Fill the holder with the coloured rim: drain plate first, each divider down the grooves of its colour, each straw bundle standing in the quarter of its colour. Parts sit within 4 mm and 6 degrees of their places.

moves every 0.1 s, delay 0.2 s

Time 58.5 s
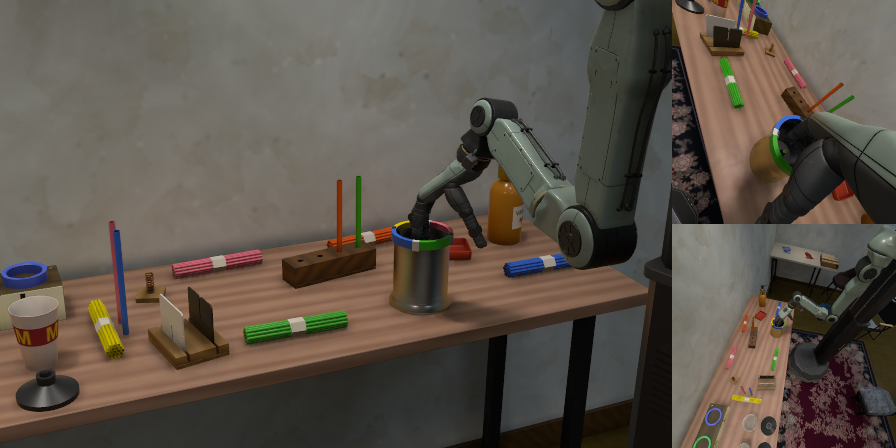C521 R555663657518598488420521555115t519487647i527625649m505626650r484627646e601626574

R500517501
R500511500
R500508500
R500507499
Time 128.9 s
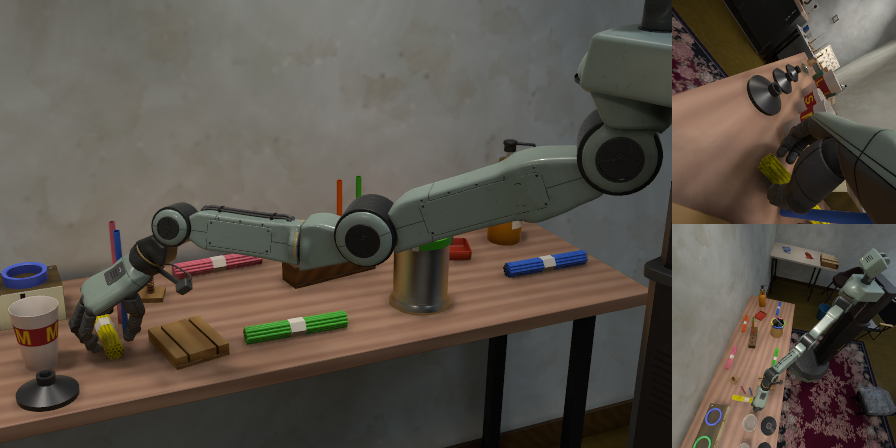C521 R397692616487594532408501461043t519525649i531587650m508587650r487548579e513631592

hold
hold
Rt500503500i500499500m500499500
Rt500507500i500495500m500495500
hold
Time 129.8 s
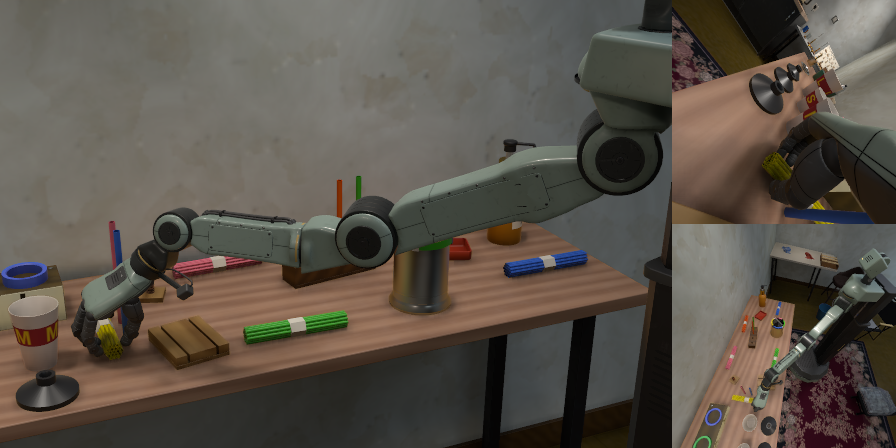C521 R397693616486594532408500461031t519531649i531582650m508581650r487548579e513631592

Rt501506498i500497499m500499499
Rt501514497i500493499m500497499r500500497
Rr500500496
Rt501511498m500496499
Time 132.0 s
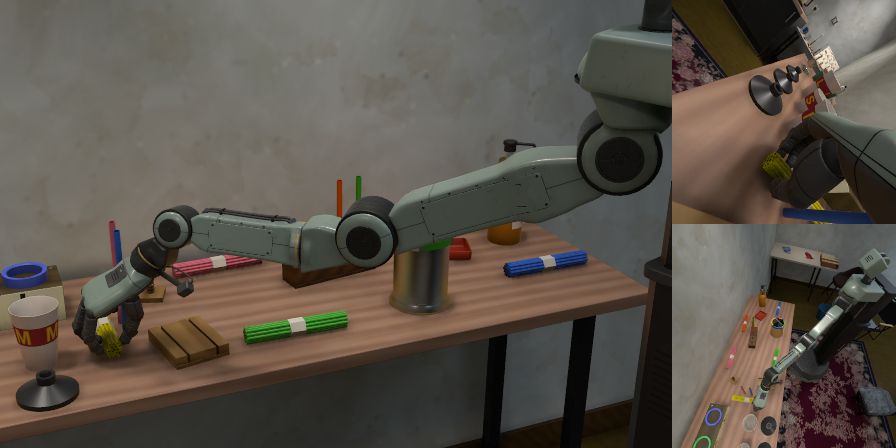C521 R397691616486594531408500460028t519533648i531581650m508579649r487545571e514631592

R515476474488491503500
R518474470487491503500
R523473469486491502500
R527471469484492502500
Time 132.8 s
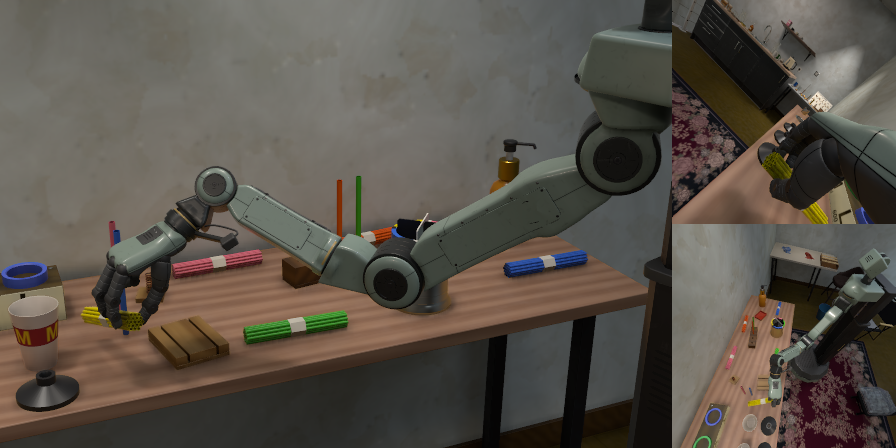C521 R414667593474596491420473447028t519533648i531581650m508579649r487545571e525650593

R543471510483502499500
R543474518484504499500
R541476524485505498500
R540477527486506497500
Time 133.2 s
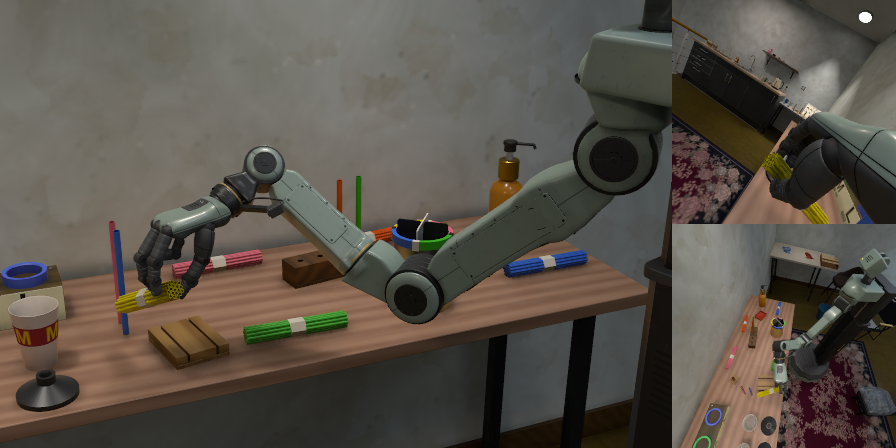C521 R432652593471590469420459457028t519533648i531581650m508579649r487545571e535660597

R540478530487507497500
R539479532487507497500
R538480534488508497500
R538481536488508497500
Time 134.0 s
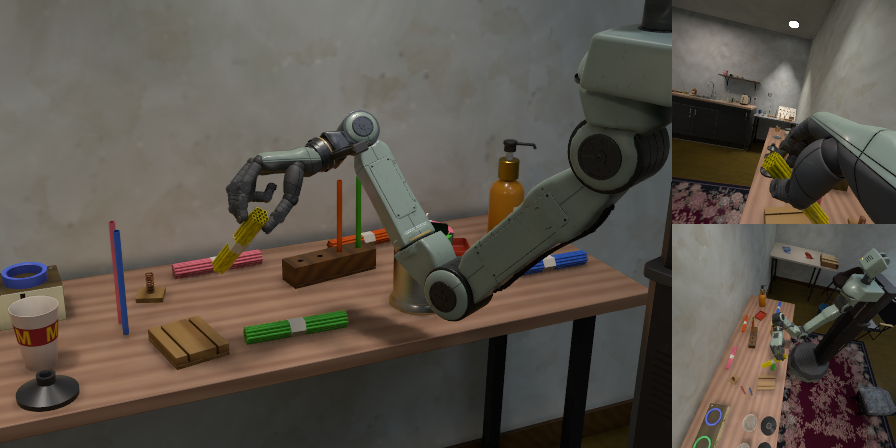C521 R467632619465576445411454493028t519533648i531581650m508579649r487545571e555667613

R537481537490509498500
R538482536490510498500
R539484534490510497500
R541485533490510497500
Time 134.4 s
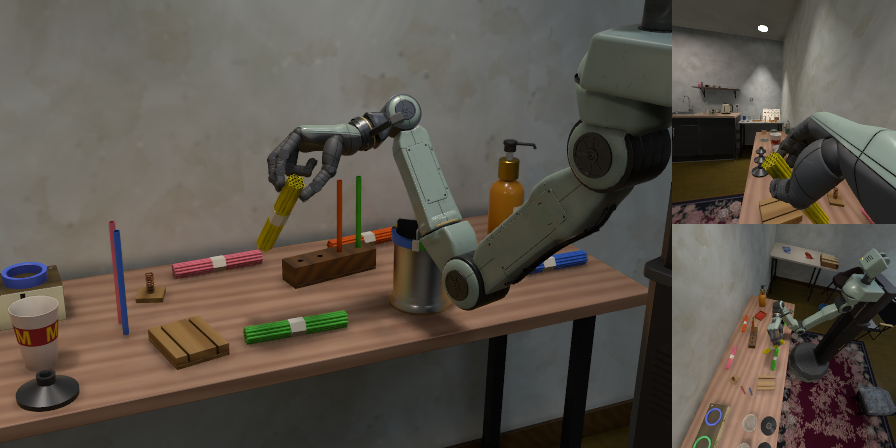C521 R483623634459568439411457513028t519533648i531581650m508579649r487545571e564666622

R542486533490510498500
R542486533489509497500
R542487533489509497500
R542488532489510497500
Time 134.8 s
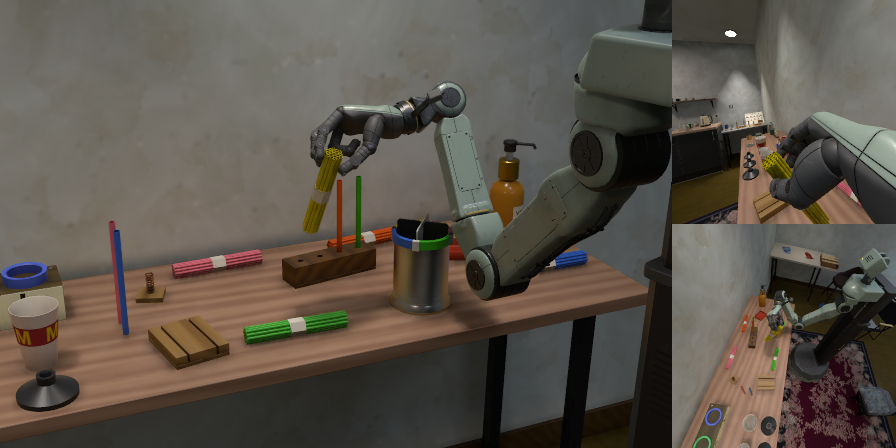C521 R501616648451559436413464533028t519533648i531581650m508579649r487545571e575666630

R543489532489510497500
R543489532488510496500
R543490532487510496500
R542492531487511496500
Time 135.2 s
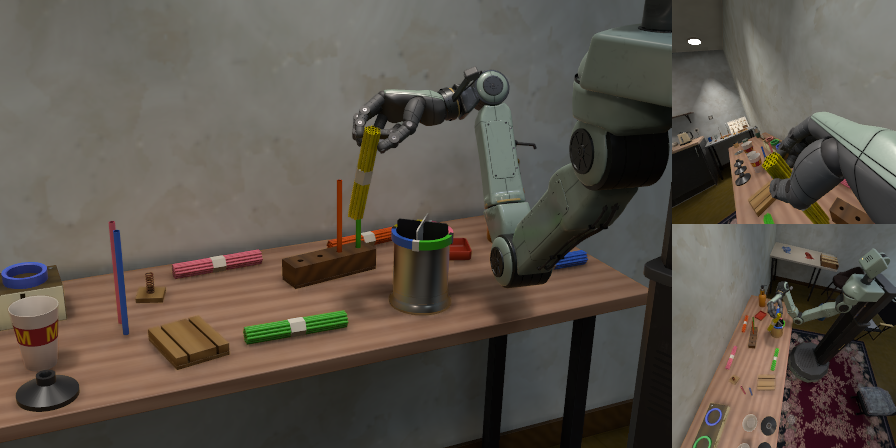C521 R523609664443549435419477554028t519533648i531581650m508579649r487545571e590662638

R537496526487511496500
R530499521488511497500
R519502514491509497500
R509504506493506498500
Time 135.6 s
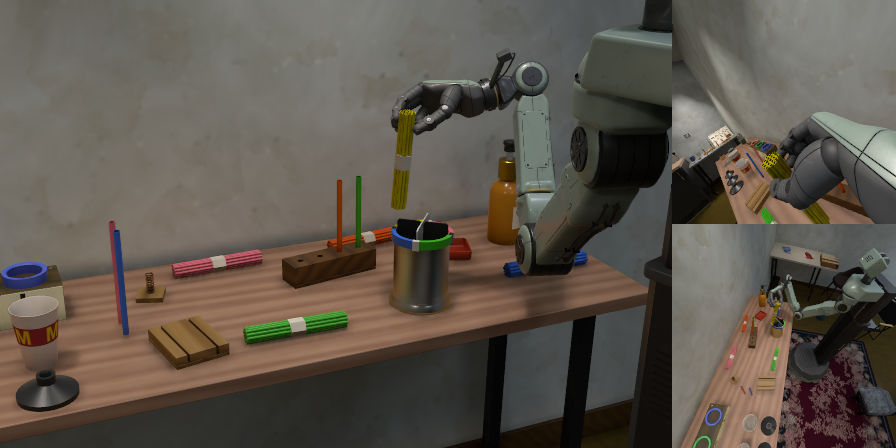C521 R538606675435541436427491568028t519533648i531581650m508579649r487545571e599660642

R502504502496503499500
hold
hold
hold
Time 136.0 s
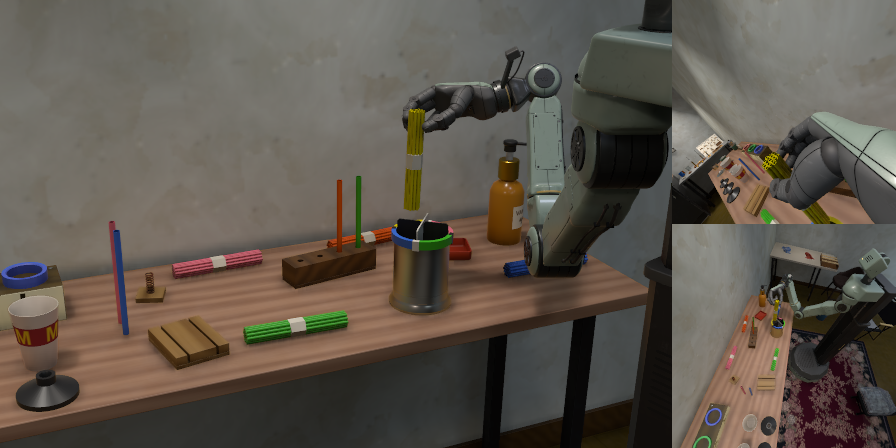C521 R542606677431536438433499574028t519533648i531581650m508579649r487545571e603661641

hold
R501508499500500499500
R501516499501500498500
R501525499
R500533500500500499500
R500538500
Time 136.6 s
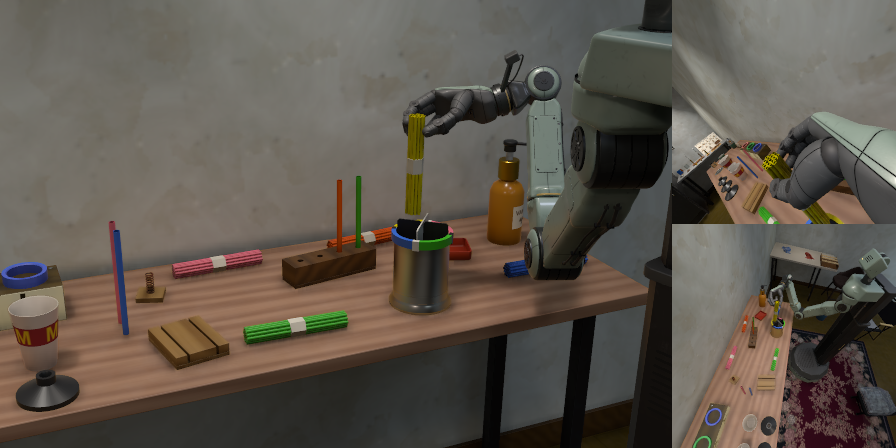C521 R542611677431538438433500574028t519533648i531581650m508579649r487545571e603664638

R500539500
R500539500
R500539500
R500537500
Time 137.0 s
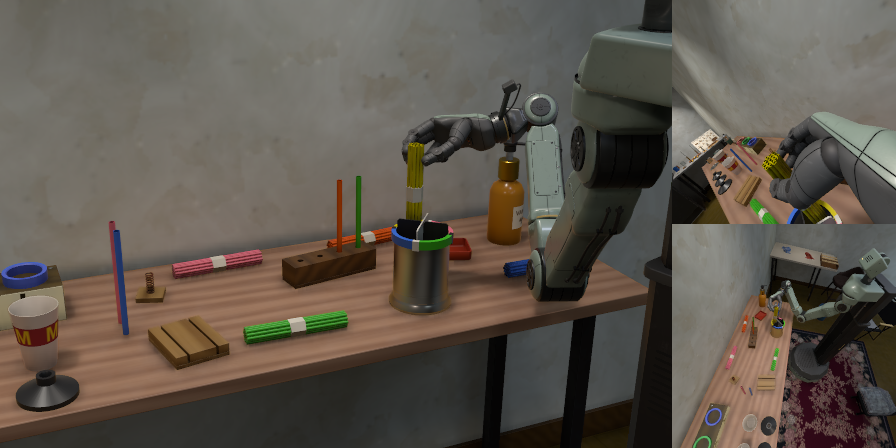C521 R542625677432538438433500574028t519533648i531581650m508579649r487545571e603670631

R500533500
R500525500
R500517500
R500512500
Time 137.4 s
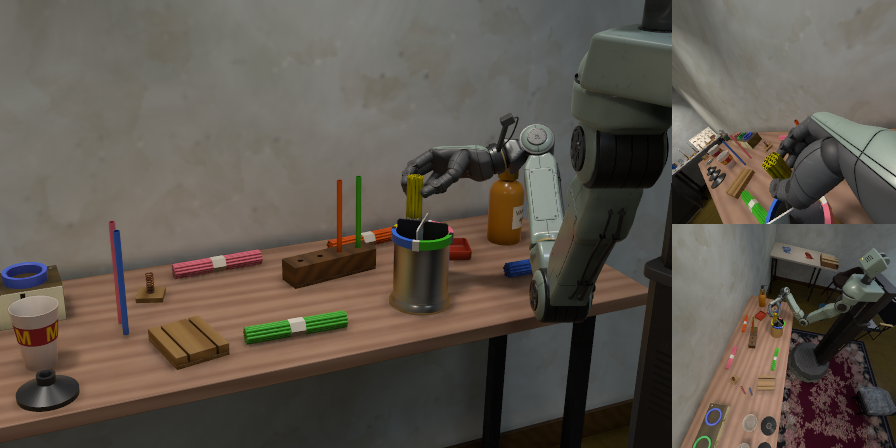C521 R542641677432538438433500574028t519533648i531581650m508579649r487545571e603676622

R500510500
R500507500
hold
hold
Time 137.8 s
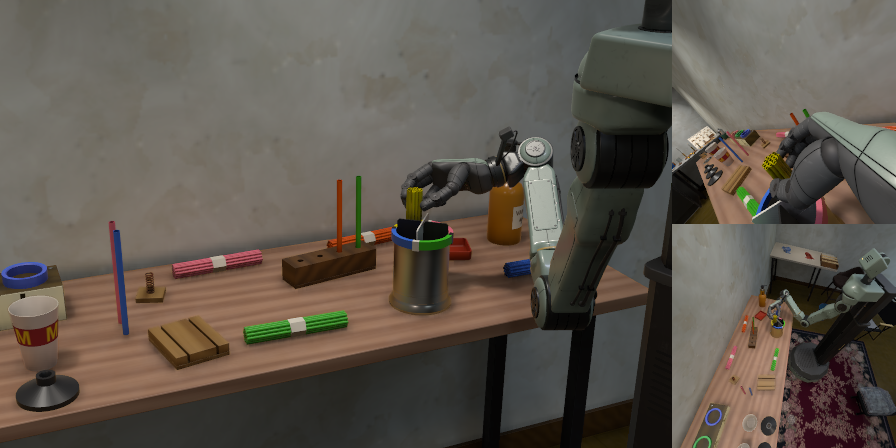C521 R542647677432538438433500574028t520533648i531581650m508579649r487545571e603678620

Rt498492500i500504500m500504500
Rt498491500i500503500
Rt498490500i500503500m501503499
Rt499494500i499504500m500504500
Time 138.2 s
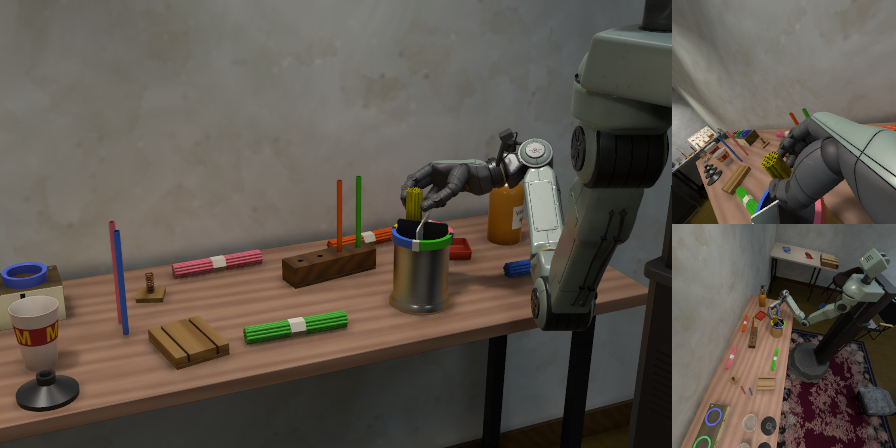C521 R542648677432538438433500574035t519528648i531584650m508581649r487545571e603678619

Rt499500500i498504500m498503501
hold
Rt500503500i498501500
Ri498500500
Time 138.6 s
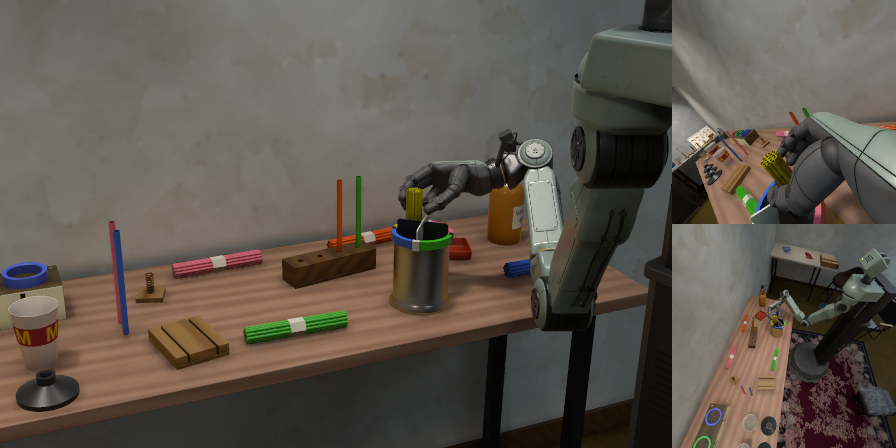C521 R542648677432538438433500574044t518523648i530587650m507585649r487545571e603678619

Rt500501500m499500500
hold
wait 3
R504494503t501499500i503500499m503502500r500502507
R507486506
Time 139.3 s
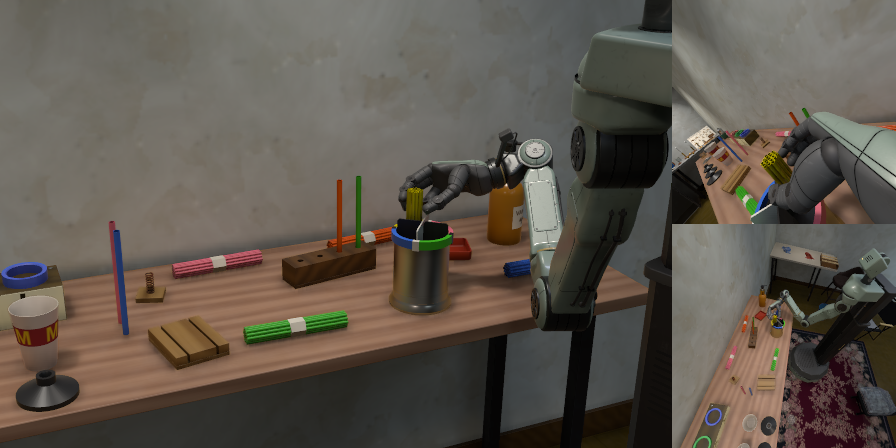C521 R542648677432538438433500574042t518526648i528588650m505585649r487545571e603678619

R509481508501500499500i502500500
R508477510502501497500r500502504
R500474513505503493500
R491474514508504489500
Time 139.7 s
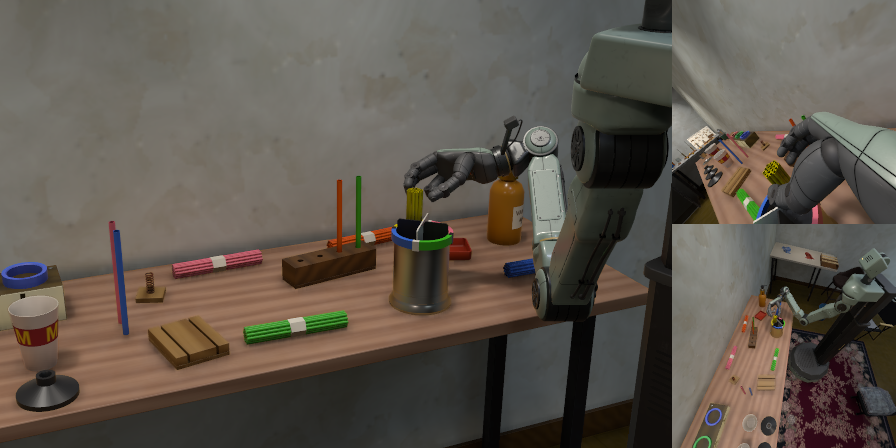C521 R545641680432540439433500574044t519525649i531588650m508587649r487547578e604675624

R480477515510504487500
R470481516510505486500
R460488517510505487500
R453496516511505488500
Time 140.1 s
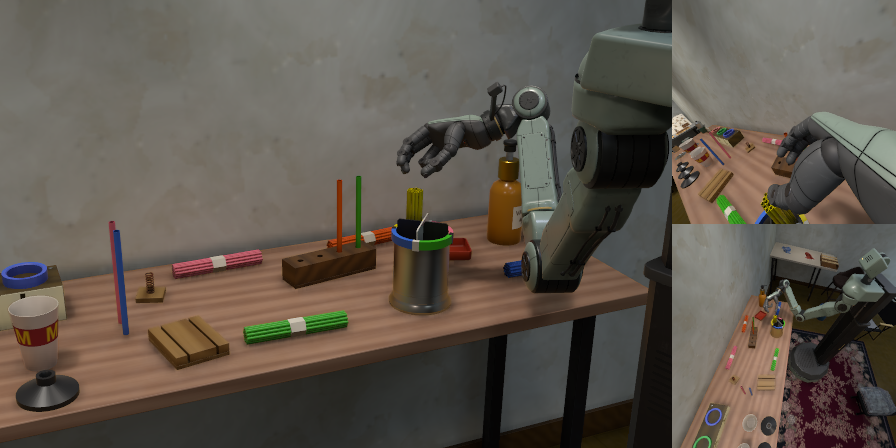C521 R540630687437558448438502578044t519525649i531588650m508587649r487549580e601666635

R449503515511505489500
R449507513510505491500
R449511512509505492500
R449515511509505492500
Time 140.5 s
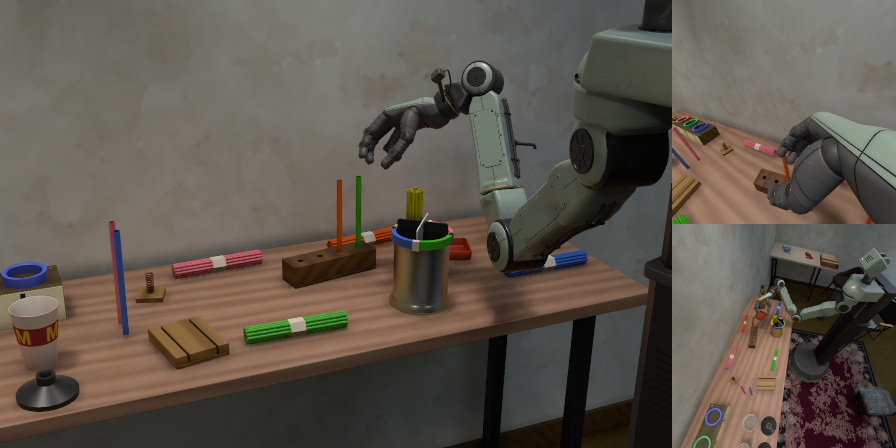C521 R517630696447577464444500583044t519525649i531588650m508587649r487549580e582657642

R450519511509505492500
R451522511510506491500
R454527510510506491500
R456531510509505491500
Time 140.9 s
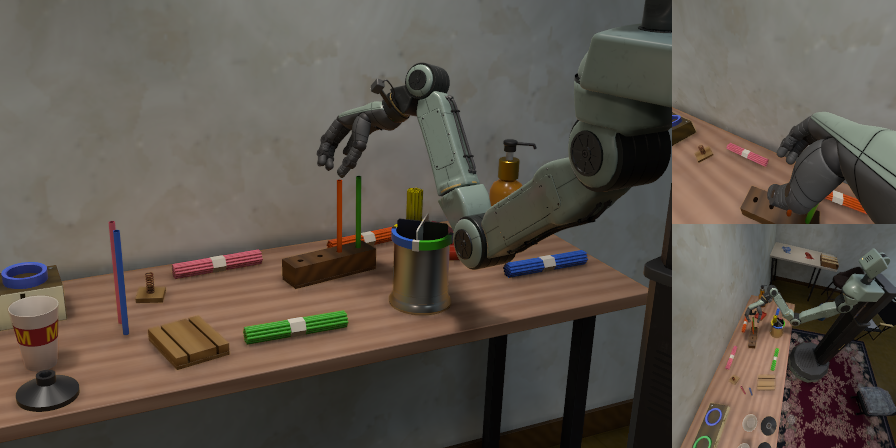C521 R498636702455586476450497586044t519525649i531588650m508587649r487549580e570654640

R458534511508504491500
R460536511508504491500
R461538511508504491500
R461539511508503492500
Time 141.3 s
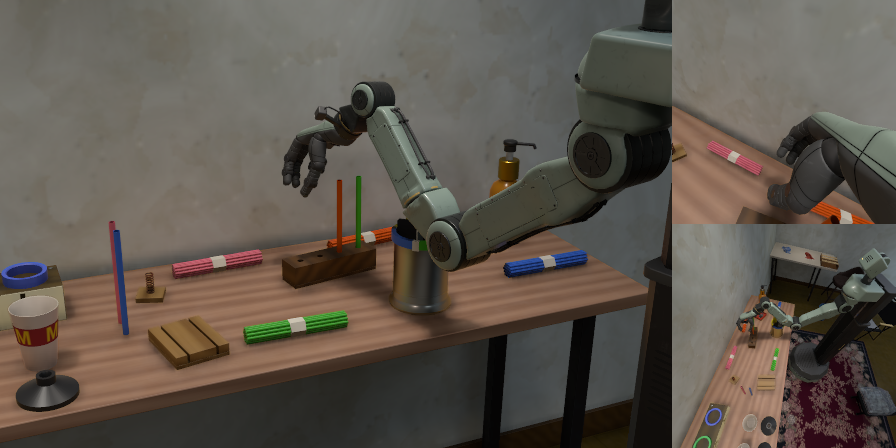C521 R479649707467594490455494589044t519525649i531588650m508587649r487549580e557652634

R463538511508503492500
R466539511508503492500
R471536509507502493500
R476533507506502493500
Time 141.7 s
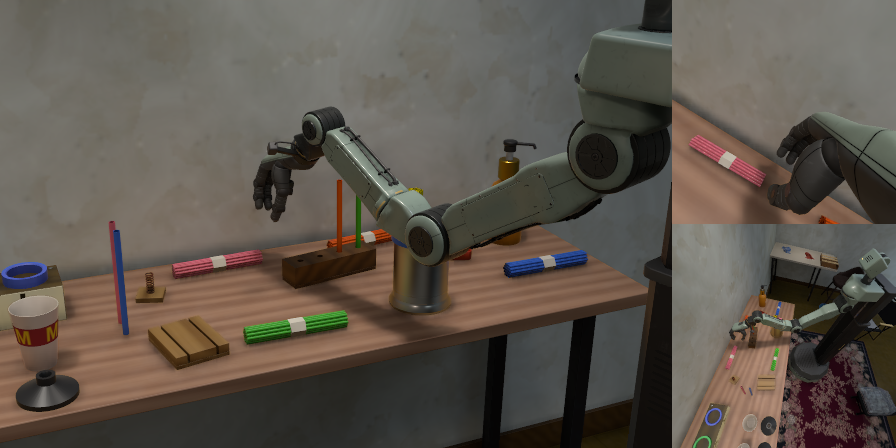C521 R461667714482598502458490590044t519525649i531588650m508587649r487549580e544646629

R480530506506502494500
R485527504506502495500
R491522502504502496500
R497513500502501498500
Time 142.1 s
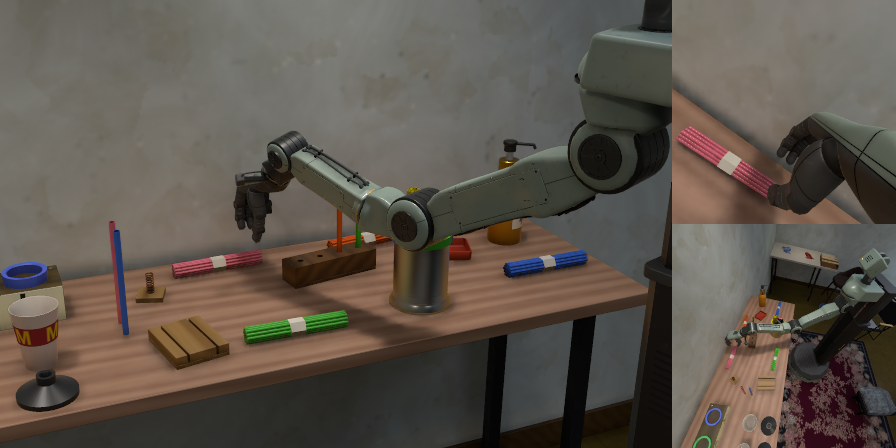C521 R453678717491599509459488590044t519525649i531588650m508587649r487549580e538640629

R500506500
hold
hold
hold
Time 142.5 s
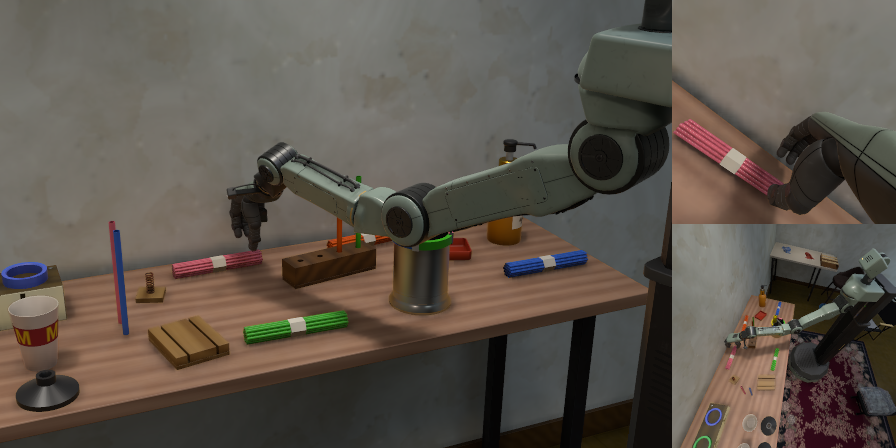C521 R452682717494599512460486590044t519525649i531588650m508587649r487549580e536637628

hold
R500509500
R500516500
R500520500
R500521500501500499500
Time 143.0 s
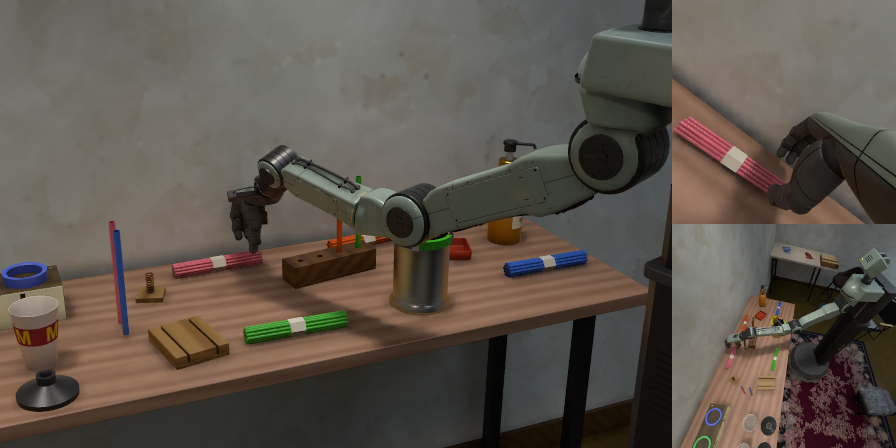C521 R452686717494599512460486590044t519525649i531588650m508587649r487549580e536638628

R500519500
R499513500
R500507500
hold
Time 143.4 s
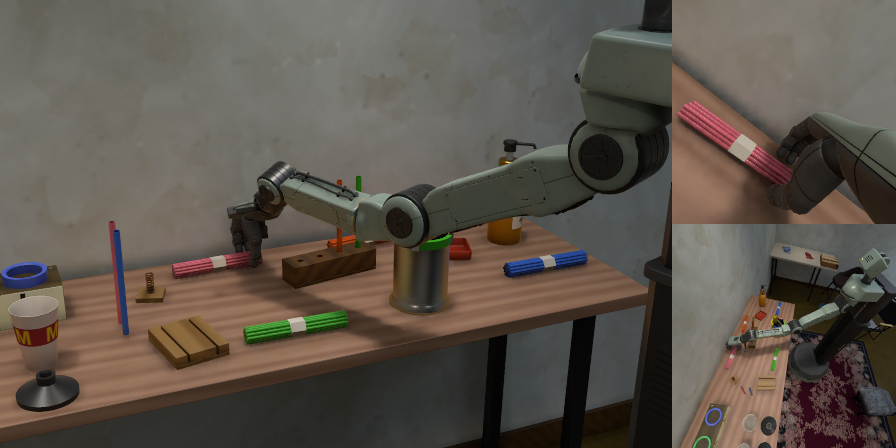C521 R452693717495599513460486590044t519525649i531588650m508587649r487549580e536638628

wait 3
Rt500501500i500498500m500499500
Rt500504500i500495500m500496500
Ri500495500
Rt500504500i500495500m500496500
